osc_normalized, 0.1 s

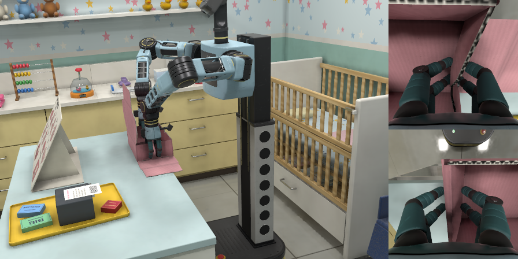R 402 -130 860, 0 1 -100, 0 100 1, 28, tips 18 -22 130, 19 22 130, -19 22 130, -19 -21 130. L 415 89 836, 1 0 -100, -1 100 0, 0, tips 20 7 129, 19 -7 129, -19 -6 129, -19 8 130. Base. Camera 702 1657 1481, -27 -91 -32, -95 31 -5

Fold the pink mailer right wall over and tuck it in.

[0.000, 0.000, 0.000, 0.000, 0.000, 0.000, 0.41, 0.000, 0.000, 0.000, 0.000, 0.000, 0.000, 0.000, 0.000, 0.000, 0.000, 0.000, 0.000, 0.000, 0.000, 0.000, 0.000, 0.000, 0.000, 1.00, 0.000, 0.000, 0.000, 0.000, 0.000, 0.000, 0.000, 0.000, 0.000, 0.000, 0.000, 0.000, 0.000, 0.000, 0.000]
